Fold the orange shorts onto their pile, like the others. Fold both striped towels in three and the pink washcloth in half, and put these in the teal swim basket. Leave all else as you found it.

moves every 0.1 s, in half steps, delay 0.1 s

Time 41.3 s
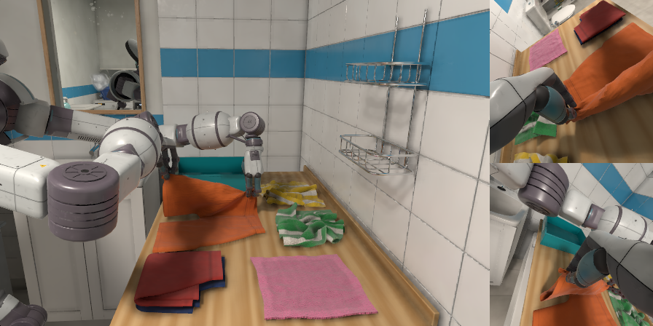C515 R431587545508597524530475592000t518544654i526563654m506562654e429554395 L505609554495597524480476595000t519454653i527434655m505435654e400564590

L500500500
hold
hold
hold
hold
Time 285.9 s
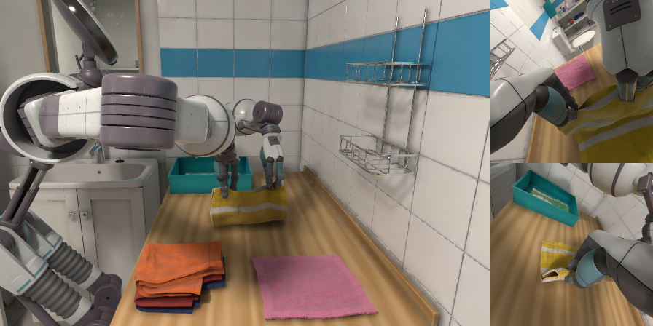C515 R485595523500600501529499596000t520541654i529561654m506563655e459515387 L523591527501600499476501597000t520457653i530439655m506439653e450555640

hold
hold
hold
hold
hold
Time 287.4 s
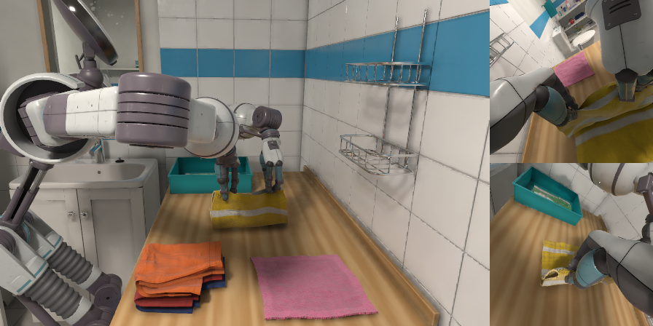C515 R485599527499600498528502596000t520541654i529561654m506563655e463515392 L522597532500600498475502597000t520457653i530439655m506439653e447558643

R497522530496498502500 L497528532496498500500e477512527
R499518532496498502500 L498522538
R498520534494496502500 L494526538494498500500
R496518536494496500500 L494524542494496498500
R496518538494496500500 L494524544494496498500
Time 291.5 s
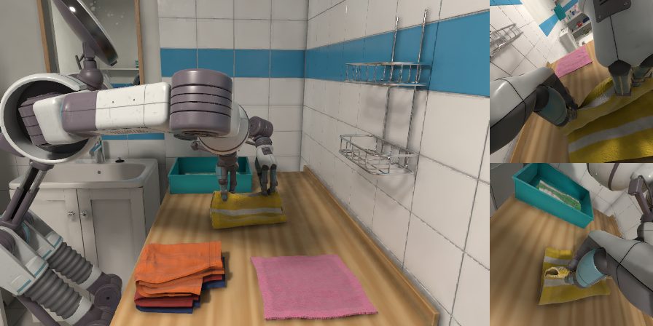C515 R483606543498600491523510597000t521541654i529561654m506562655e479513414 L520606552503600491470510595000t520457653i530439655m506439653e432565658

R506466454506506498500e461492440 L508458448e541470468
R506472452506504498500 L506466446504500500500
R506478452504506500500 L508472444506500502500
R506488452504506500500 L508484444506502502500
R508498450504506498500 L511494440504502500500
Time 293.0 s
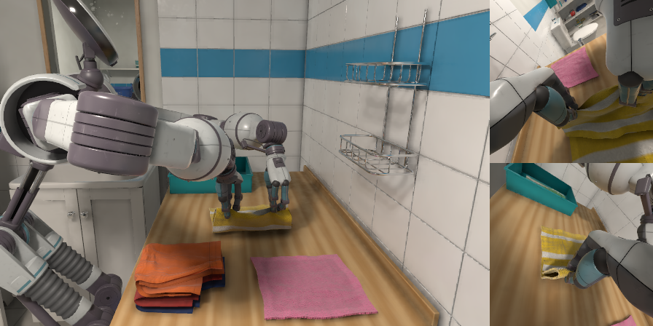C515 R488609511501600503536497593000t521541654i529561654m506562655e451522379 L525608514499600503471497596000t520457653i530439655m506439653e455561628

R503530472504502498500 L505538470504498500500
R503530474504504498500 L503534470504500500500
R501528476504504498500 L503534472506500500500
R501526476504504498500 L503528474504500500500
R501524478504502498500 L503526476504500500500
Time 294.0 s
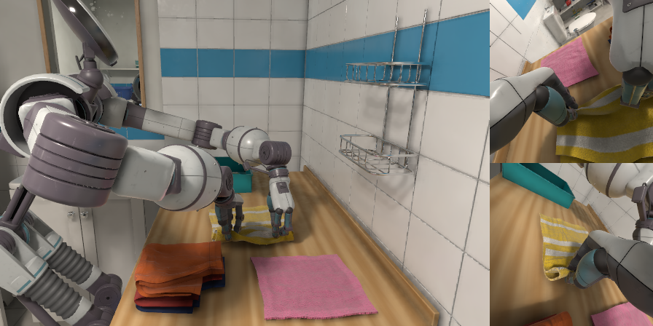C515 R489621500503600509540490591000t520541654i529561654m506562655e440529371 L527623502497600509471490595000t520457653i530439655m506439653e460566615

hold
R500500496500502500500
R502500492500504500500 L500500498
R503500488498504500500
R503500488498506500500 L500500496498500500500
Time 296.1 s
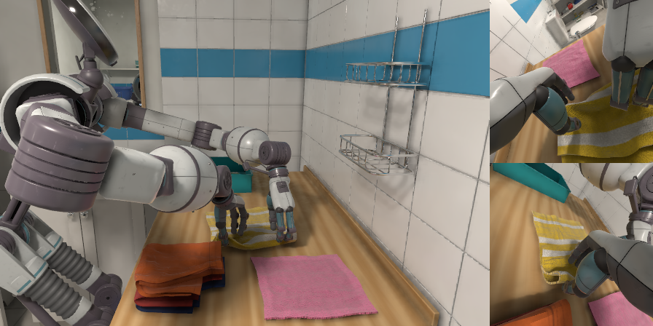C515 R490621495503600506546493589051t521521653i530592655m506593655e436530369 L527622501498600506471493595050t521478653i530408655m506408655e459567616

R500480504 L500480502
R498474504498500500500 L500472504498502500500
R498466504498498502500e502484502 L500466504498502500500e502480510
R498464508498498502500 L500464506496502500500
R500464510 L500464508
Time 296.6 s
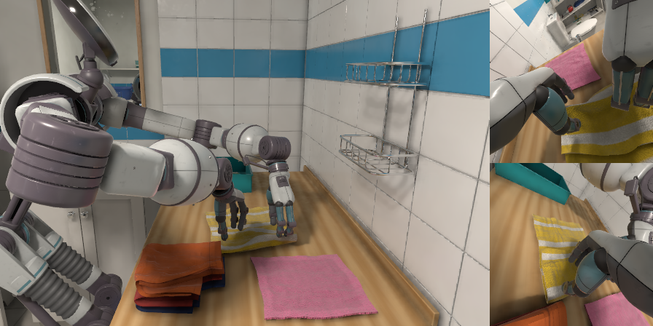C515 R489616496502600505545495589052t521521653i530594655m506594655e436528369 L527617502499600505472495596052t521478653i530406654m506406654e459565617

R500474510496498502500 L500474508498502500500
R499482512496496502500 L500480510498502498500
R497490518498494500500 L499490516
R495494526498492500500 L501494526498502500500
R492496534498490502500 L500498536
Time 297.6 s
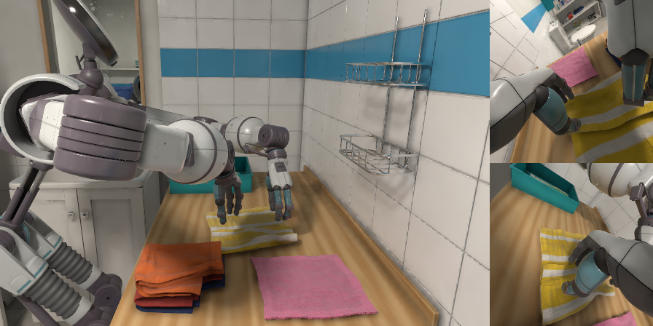C515 R486609508500600501534499594052t521521653i530594655m506594655e449522378 L527610515500600501475499597052t521478653i530406654m506406654e455563628

R490500544500490502500 L500500546
R492500538500490500500 L500500544498502500500
R491502532498492500500 L500502538
R491506530500492500500 L500508534
R493512528500492500500 L499514530
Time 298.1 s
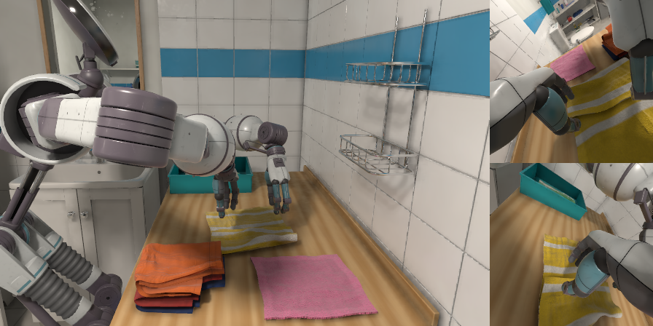C515 R484609519500600500526500597052t521521653i530594655m506594655e458520386 L527610527500600499476501597052t521478653i530406654m506406654e450564637

R495518524500494500500 L499520530
R493524524500494500500 L501522528500502500500
R493526522500494500500 L501524524
R495528520500494500500 L499528524
R495528518500494500500 L499530522e489506512
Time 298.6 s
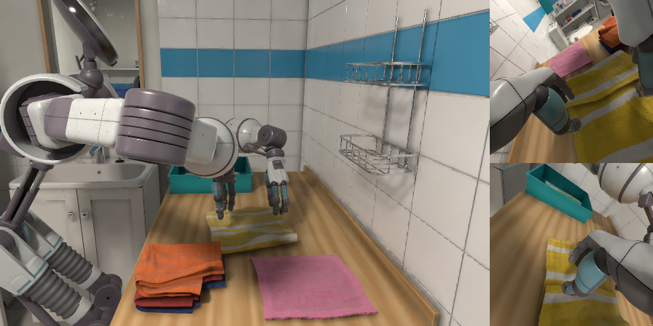C515 R482613525500600499520501598052t521521653i530594655m506594655e465522392 L527614534501600499477501597052t521478653i530406654m506406654e447566640

R495528516502494500500 L499528520
R495524516 L499524516500502500500
R498518508500498500500 L500518510
Re506494506
hold
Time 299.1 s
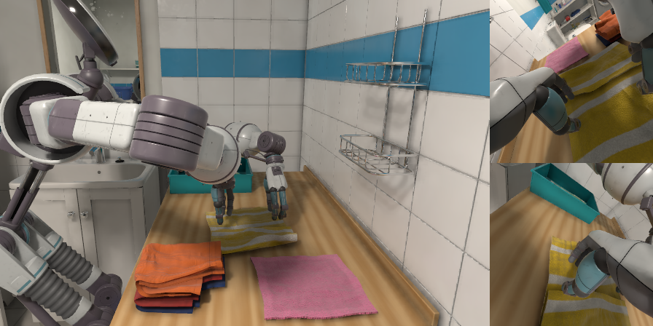C515 R481620529499600500516500599052t521521653i530594655m506594655e469525397 L527621538500600499478501598052t521478653i530406654m506406654e444569643

hold
hold
hold
R500502498 L498502498
R502504494 L496506496
R502508490 L494508494
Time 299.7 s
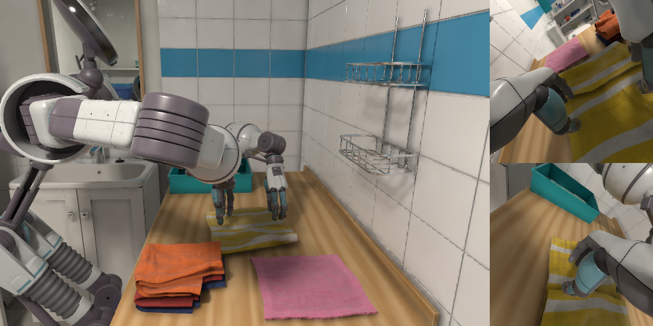C515 R481620529500600500516501599052t521521653i530594655m506594655e469524397 L527621538500600499478501598052t521478653i530406654m506406654e444569642

R503508488 L494510492
R503508488 L494510490502498502500
R503508488502500500500 L494512492
R503508488 L496508492
R500508490 L496508494
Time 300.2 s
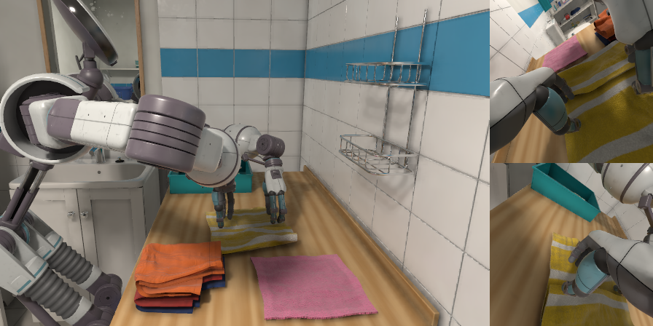C515 R482622526500600500516500599052t521521653i530594655m506594655e467525395 L525623536500600500477500597052t521478653i530406654m506406654e444570642

R500504494
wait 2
L500500500
hold
R500504500 L500504500
R500510500498500500500 L500512500
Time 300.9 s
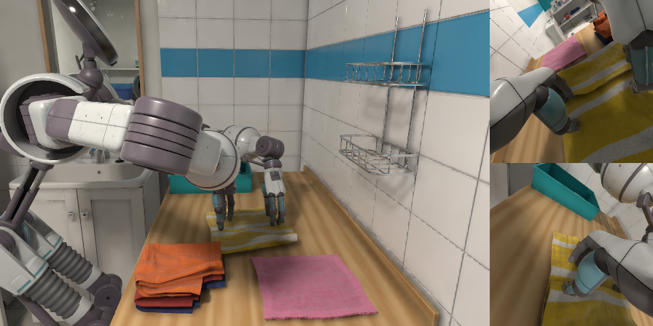C515 R482623525500600500516500599052t521521653i530594655m506594655e466525394 L525625536500600500477500597052t521478653i530406654m506406654e444570641

R500516500 L500518500
R500520502498500500500 L500520500498500500500
R500520502498500500500 L500520500
R500518500 L500520500
R500516500498500500500 L500518500
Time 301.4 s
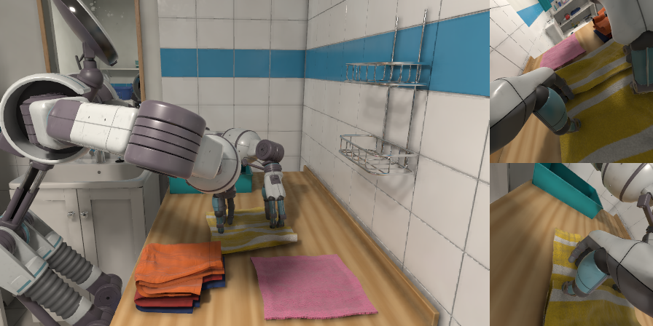C515 R482626525500600499516501599053t521521653i530594655m506594655e467527395 L525628535499600499477500597052t521478653i530406654m506406654e443573641

R500516498498500500500 Lt500500501
Rt501501500 Li499500501m500500501
R502510498 L500514502
L500512502
Rt502502500m500501500
R502508498 Lt501500500
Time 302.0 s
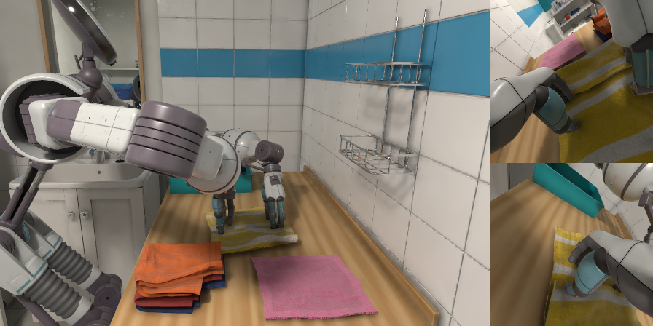C515 R482627525500600498516502599053t521521653i530594655m506594654e468528396 L525629535500600499477501597052t521478654i530406655m506406654e443573641

L500510502
Li500499500
hold
Rt502502500 Lm500499500
Li500499499
hold
Lt502500500
Rt502503500i499500500
Lt502501500
Li500501501
Rt501503500i500498500m500499500 Lt501499500m500501501
Rt500505500i500495500m500495500 L500510500500500500500t500495500i500504500m500505500
R502508500 Li500505500
Rt500505500i500495500m500495500 Li500505500m500505500
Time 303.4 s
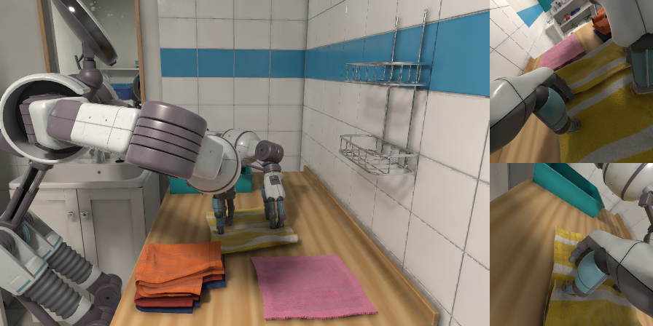C515 R482627525500600498516502599050t521522653i529593655m506593654e468528396 L525629535500600499477501597050t521477653i530406655m506407655e443573641

R504508500t500505500i501495500m500495500 Lt500496500i500505500m500505500
Rt500505500i501495500m500495500 Lt500496500i500505500m500505500
R504508498t500505500i500494500m500495500 Lt500495500i500505500m500505500
R504508498t500506500i500494500m500495500 Lt500495500i500505500m500505500
Rt500506500i500494500m500495500 Lt500495500i500506500m500505500
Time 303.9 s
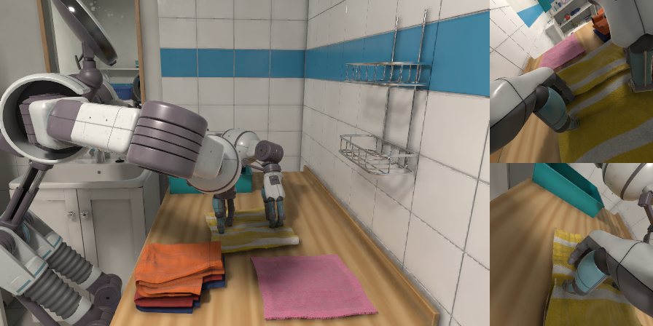C515 R482627525500600498516502599039t521526654i530586655m506585654e468527396 L524628535501600499477501597040t521473653i530413655m506414654e443573641

R504510500t500507500i500494500m500495500 Lt501494500i500506500m500505500
R506508500t500507500i500494500m500495500 L498510502t501494500i500506500m500505500
Rt500502499i500494500m500495500 Lt500494500i500507500m500505500
Ri500494500m500495500 Lt500494500i500507500m500505500
R504510500i500494499m500495500 L500512500t500494499i500507499m500505500
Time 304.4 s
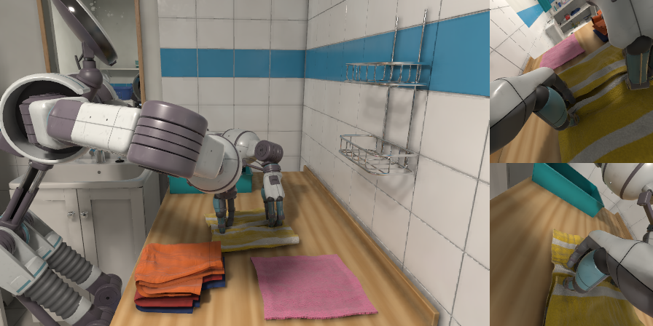C515 R483627525500600497516503599026t522531654i530577655m506578654e468527396 L524628535501600499477501597026t521467654i529420655m506422654e443573641

R504508500i500493500m500495500 Lt500493499i500508499m500505500
R504508498i500494500m500495500 L500510500m500505500
R506508498i500494500m500495500 Lt501495500i500506500m500505500
Ri500493499m500495500 L500510502t501496500i500506500m500505500
Ri500493499m500495500 L500512502t500495500i500506500m500505500
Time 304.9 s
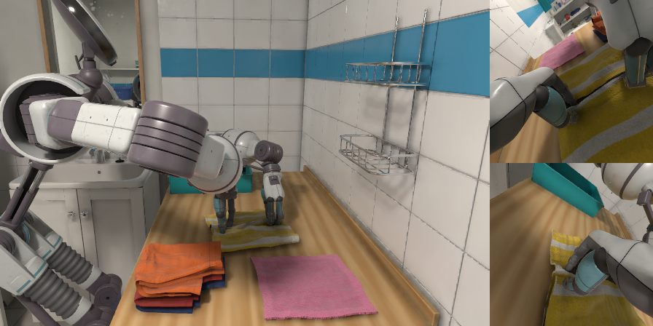C515 R483627525500600498516502599019t522530653i530568655m506570655e468527396 L524628535500600499477501597010t521460653i529429655m506430654e443573641

R504508500i500494499m500495500 Lt500495500i500507499m500505500
Rm500495500 L498512502t500494500i500503499m500505500
R504510498t499503500i500498500m500497500 Lt500499500m500506500
R504508498t500513498i499494498m500497498 L500512502t501492498i500507498m500503499
R504508498t501523495i499488495m501494497 Lt502482495i500514496m501506497
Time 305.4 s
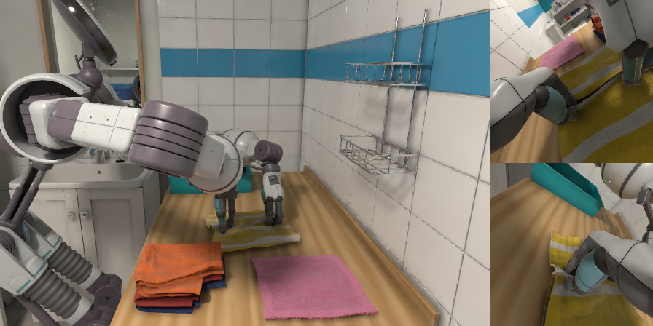C515 R483627525500600497516503599012t522530653i530561654m506563655e469527397 L524628535501600499477501597004t521458654i529432655m505435656e443573641

Rt502529492i499484493m501492496 L500510502t503473490i499519493m501508495
Rt502526492 L500510502t504470489i499520492m501509495
R502508500m500493497 Li499520492m501510495
Rt503525492
Rt503526492m500493497
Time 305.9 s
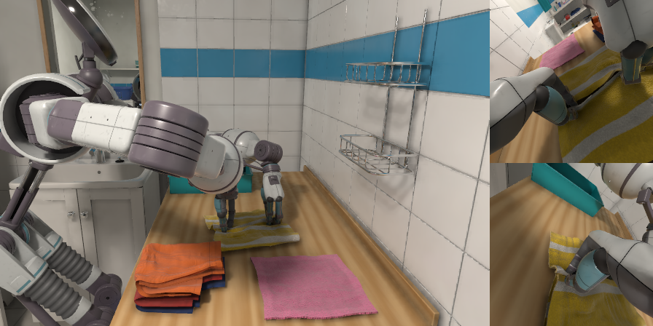C515 R483627525500600497516503599001t521538652i526558653m506559653e469527397 L524628535501600499477501597001t521457654i530435655m506435655e443573641

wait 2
Rt504526492
R502504500 L502506502
R502494500 L502496500
R502482500 L502484500
R502472498502502500500t503526491 L502474498t504470489
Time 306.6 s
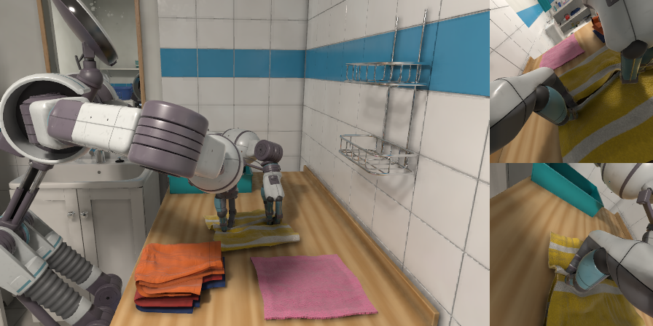C515 R484626525500600497516503599000t521539653i526559653m505558653e468527396 L524628535500600499477501597001t520457654i529436655m507435655e443573641

R502466498 L500466498
R500462498504502500500e489480487 L498462498
R498458500e490472490 L500458498
R498456500e492466494 L500458500
R500454502502502500500e492464494 L500456500
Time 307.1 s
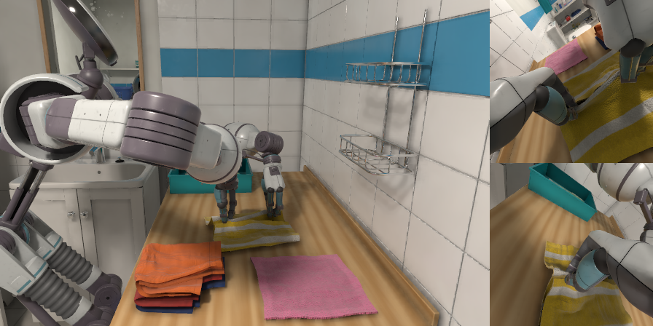C515 R484617525500600500517500599000t521539653i526559653m505557653e466523394 L524619535500600499477501597001t520457654i529436655m507435655e444570642

R500450502 L500452502
R500448502502502498500 L500446502
R498444502 L498446502500502498500
R498444504502502498500 L498444504e504470510
R498440510502502498500 L498442506498500498500e503468512
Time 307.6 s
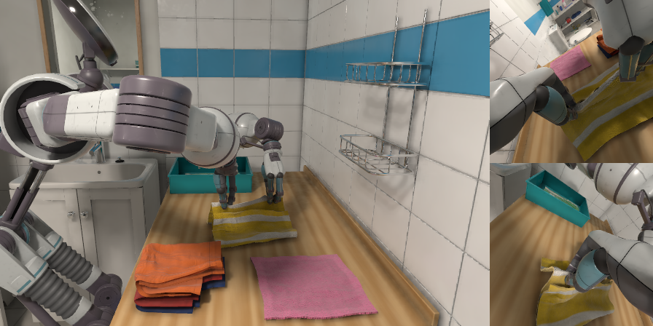C515 R484604525501600501518499598000t521539653i526559653m505557653e463516392 L524606535501600499478501598001t520457654i529436655m507435655e445564643

R497440512502502498500e494472500 L500438510498500498500e501468512
R495436514502504496500e494468502 L498440510498500498500
R497434516 L498436510
R495436516502502498500 L496438510498500498500
R495436516502502498500 L495436512498500496500
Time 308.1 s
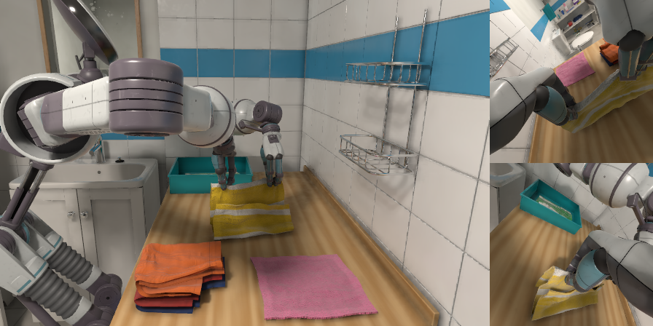C515 R483588528504600503521497598000t521539653i526559653m505557653e461510391 L523590537503600498478503597001t520457654i529436655m507435655e446557646

R495436518502502496500e498470508 L497436514
R495436520502502496500e498464508 L495436516500500498500
R495436522502502498500 L495436516498500498500
R493436524502502498500 L495434520498498498500e493466516
R493436526502502498500 L493438522e493466516
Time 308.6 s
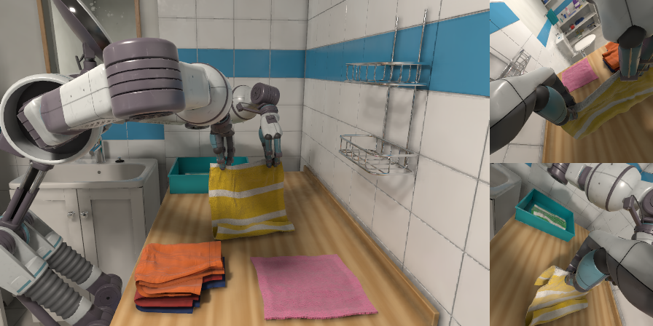C515 R482572533506600505522494597000t521539653i526559653m505557653e461502393 L523574541506600496478505597001t520457654i529436655m507435655e445550649

R491436530502502498500 L493436526500498498500e491466518
R490438534 L491440530498498498500e487472521
R490436538502502498500 L490436534
R488440538 L488440536498500498500
R486442539502500498500 L486442535
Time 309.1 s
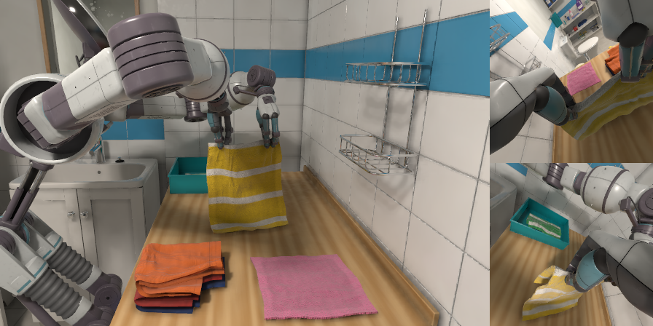C515 R480556541508599506524492597000t521539653i526559653m505557653e462493398 L521558548507600496476506597001t520457654i529436655m507435655e443542654

R488444540502500498500e519486531 L488442538498498498500
R488446540502502498500e521490533 L486446537
R488450540502502498500e517482533 L488450540
R486452539502502498500e510468537 L488452538500500498500
R486456539e512474537 L488456538500498498500
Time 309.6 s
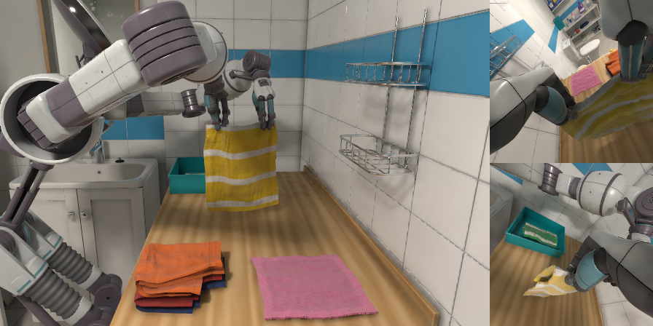C515 R477543551510599507525491596000t521539653i526559653m505557653e466488406 L518545557509599494476508597001t520457654i529436655m507435655e438537659

R486460539502502498500e520492535 L486458537
R486462539e522496539 L486462537500498500500
R486466539e516484541 L488466538500498500500
R486466539 L488468538
R486468539 L484470537500498500500
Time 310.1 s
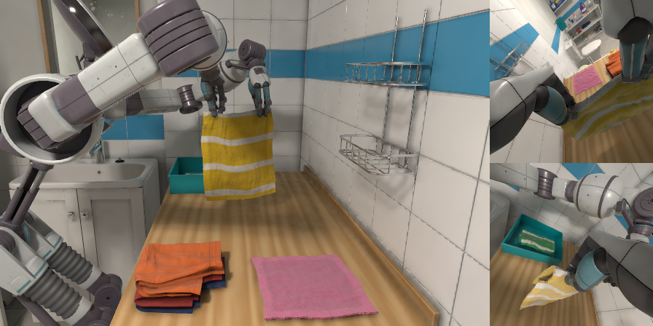C515 R473533561511599508526490596000t521539653i526559653m505557653e471483416 L515535567510599494474508596001t520457654i529436655m507435655e433532664

R486470539500500498500 L484470537
R486476537 L486476535500498500500
R486478535502502498500 L488476534e479486517
R488480534e516498537 L489480532500498498500
R489480530e520510535 L489480530
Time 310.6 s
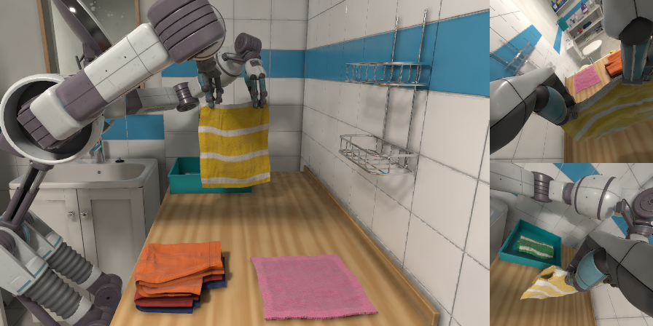C515 R470526571512599508526489596000t521539653i526559653m505557653e473477426 L511528576511599494473508596001t520457654i529436655m507435655e429530668

R489484528 L489484528
R491486524 L491488526
R493490518 L493490518
R496496510
hold
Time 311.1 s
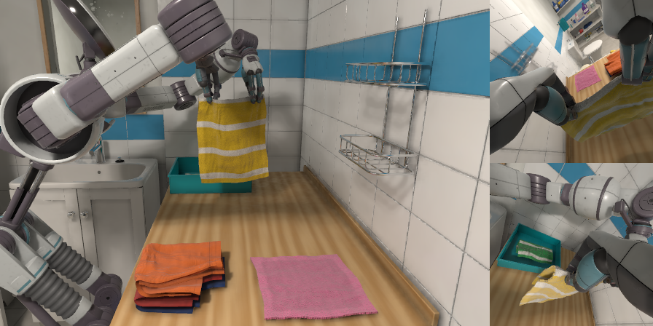C515 R468523577512599508526489596000t521539653i526559653m505557653e476477433 L509525582512599494472509596001t520457654i529436655m507435655e424528671

L502500498
hold
hold
hold
L498500502
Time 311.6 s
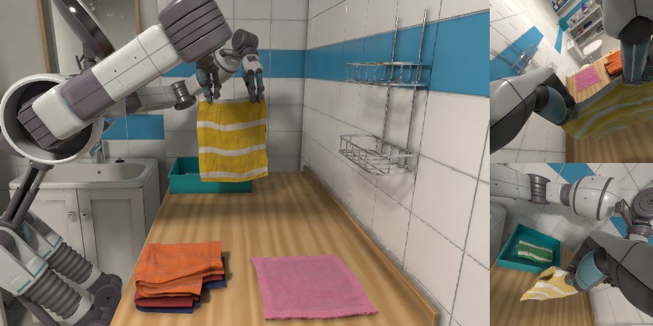C515 R468523577512599509526489596000t521539653i526559653m505557653e476477433 L509525582512599494472509596001t520457654i529436655m507435655e425528671

hold
hold
hold
hold
hold
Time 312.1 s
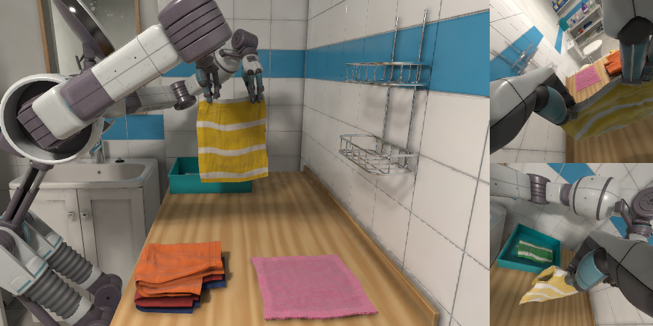C515 R468523577512599509526489596000t521539653i526559653m505557653e476477433 L509525582512599494472509596001t520457654i529436655m507435655e424528672

hold
hold
hold
hold
hold
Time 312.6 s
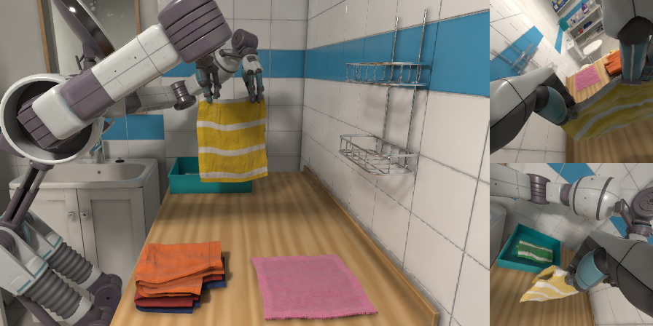C515 R468523577512599509526489596000t521539653i526559653m505557653e476477433 L509525582512599494472509596001t520457654i529436655m507435655e424528672

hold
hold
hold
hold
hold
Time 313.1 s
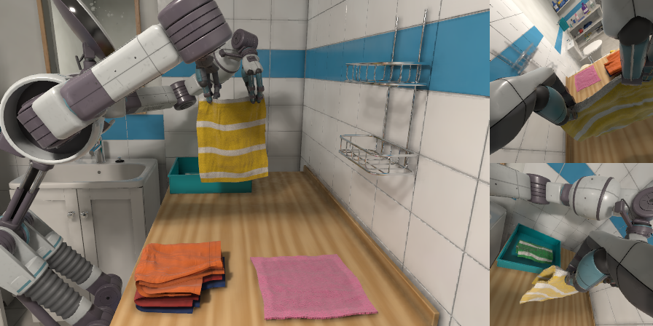C515 R468523577512599509526489596000t521539653i526559653m505557653e476477433 L509525582512599494472509596001t520457654i529436655m507435655e424528672

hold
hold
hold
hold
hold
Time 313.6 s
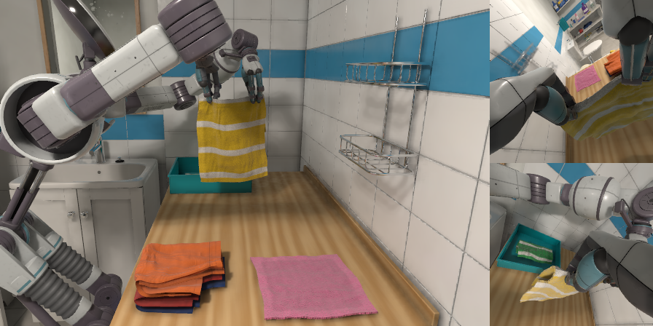C515 R468523577512599509526489596000t521539653i526559653m505557653e476477433 L509525582512599494472509596001t520457654i529436655m507435655e424528672

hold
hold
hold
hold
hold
